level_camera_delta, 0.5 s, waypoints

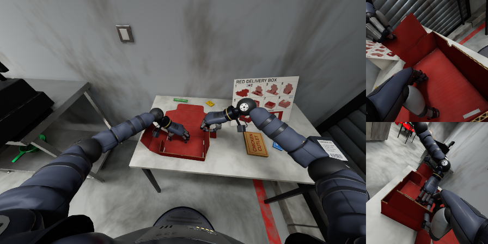R 129 512 386, -13 99 3, -97 -13 19, 0, tips 18 37 107, 21 51 105, 6 51 70, -10 43 56, -22 41 51. L -29 631 409, 1 100 1, -99 1 11, 81, tips 15 1 125, 22 -93 126, 4 -98 125, -12 -98 121, -27 -97 106. Base. Camera 648, 0 75 66, 100 0 0

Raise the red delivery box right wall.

R547511508498500492504t500496500i499504500m500501500r500500500l500500500 L495520498499499503502t500502500i500496500m500501501r500500500l500499499 B500500500
